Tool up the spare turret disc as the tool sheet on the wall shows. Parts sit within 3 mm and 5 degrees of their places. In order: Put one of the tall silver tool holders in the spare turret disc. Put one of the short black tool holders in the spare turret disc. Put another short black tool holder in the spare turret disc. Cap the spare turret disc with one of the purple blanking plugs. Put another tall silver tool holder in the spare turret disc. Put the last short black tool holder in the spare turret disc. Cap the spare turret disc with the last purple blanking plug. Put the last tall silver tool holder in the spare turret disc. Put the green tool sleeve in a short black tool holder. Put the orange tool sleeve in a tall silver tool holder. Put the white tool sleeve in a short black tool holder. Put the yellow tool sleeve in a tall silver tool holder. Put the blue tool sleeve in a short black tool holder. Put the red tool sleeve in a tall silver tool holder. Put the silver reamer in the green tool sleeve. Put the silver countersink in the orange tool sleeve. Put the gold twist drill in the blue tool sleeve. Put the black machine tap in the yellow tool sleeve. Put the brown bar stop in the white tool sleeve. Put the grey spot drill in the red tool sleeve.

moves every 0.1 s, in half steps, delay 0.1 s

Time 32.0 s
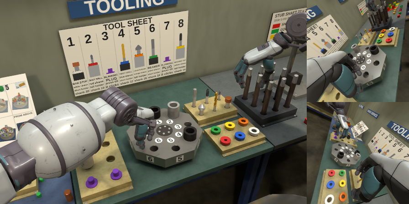C535 R590628463500600500402500519046t522525653i534591655m509591654e704580390 L482653412499600501468500405025t522465653i533420655m509420654e410587293

L402528449t500501500i500501500m500499500e480494411
L410540452t500501500i500499500m500499500e486498422
L423552458t500502501e491504435
L450552474e497510463
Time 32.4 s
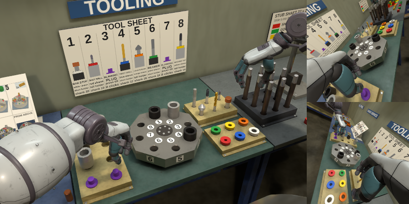C535 R591628463500600500402500519046t522525653i534591655m509591654e704580390 L464661401499600501468500405024t522464653i533420654m509420654e407587276

L477542489e500508487
L496526500
L501510502
hold
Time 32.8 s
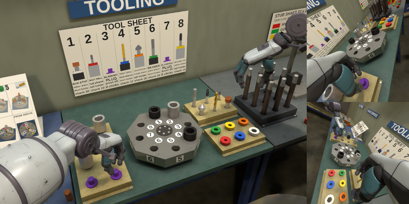C535 R591628464500600500402500519046t522525653i534591655m509591654e704580390 L461667400499600500468500405023t522464653i533420654m509420654e407588274

hold
L500516496
L502532495t500498500i500501500m500501500
L502536495t500495500i500504500m500504500
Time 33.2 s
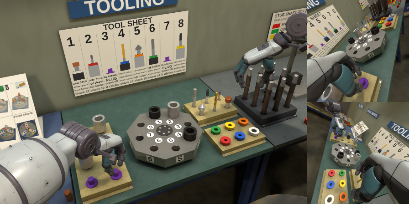C535 R591628463500600500402500519046t522525653i534591655m509591654e704580390 L461670399499600500468500405023t522463653i533420654m509420654e407590274

L502526499t500495500
L500516500t500495500i500504500m500504500
Lt500498500i500504500m500504500
Lt500497499i500501500m500501500
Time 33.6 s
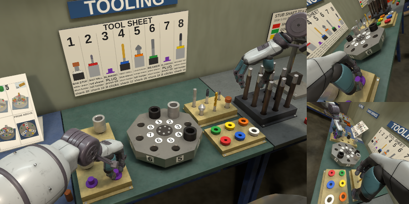C535 R591628463500600500402500519046t522525653i534591655m509591654e704580390 L461674399499600500468500405015t522459654i534424655m509424655e407591274

Lt501487496i499504498m500504498
Lt502479493i499508497m499508496
Lt502478492i498510497m499510496
Lt502478493i498511497m499510496
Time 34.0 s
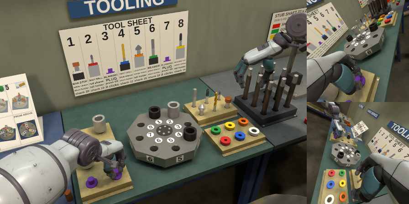C535 R590628463500600500402500519046t522525653i534591655m509591654e704580390 L461674399499600500468500405011t522456653i534425654m509425654e407591274

Lt502479493
hold
L500494500
L500486500
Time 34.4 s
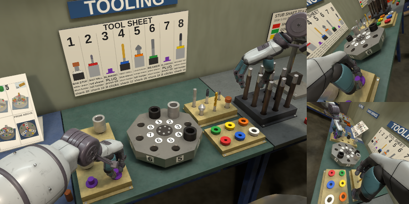C535 R591628463500600500402500519046t522525653i534591655m509591654e704580390 L461673399499600500468500405011t522456653i533425655m508425654e407591274

L500474500
L503462501
L506440504
L515426512e497474510
